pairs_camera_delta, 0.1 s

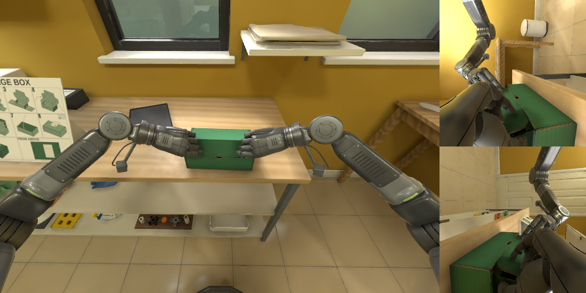R 89 11 533, -40 7 91, -88 25 -41, 26, tips 16 19 124, 15 75 125, 6 43 74, -10 40 66, -22 39 60. L -88 9 537, 42 8 90, -86 -28 43, 23, tips 15 -20 125, 15 -71 125, 7 -44 72, -10 -41 64, -21 -40 58. Base. Head 0 35. Camera 1276, 0 -72 -69

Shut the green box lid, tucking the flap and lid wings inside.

R: position x=-1 y=+7 z=+6 rotation rx=+0.9 ry=+1.0 rz=-1.8 grip=-16 thumb thumb_x=+1 thumb_y=+4 thumb_z=+0 index index_x=+0 index_y=-2 index_z=+0 middle middle_x=+0 middle_y=+0 middle_z=+0 ring ring_x=+0 ring_y=+0 ring_z=+1 little little_x=+0 little_y=+0 little_z=+0 | L: position x=+0 y=+9 z=+6 rotation rx=+0.9 ry=-0.7 rz=+1.4 grip=-2 thumb thumb_x=+0 thumb_y=-2 thumb_z=+0 index index_x=+0 index_y=+0 index_z=+0 middle middle_x=+0 middle_y=+0 middle_z=+1 ring ring_x=+0 ring_y=+0 ring_z=+1 little little_x=+0 little_y=+0 little_z=+0
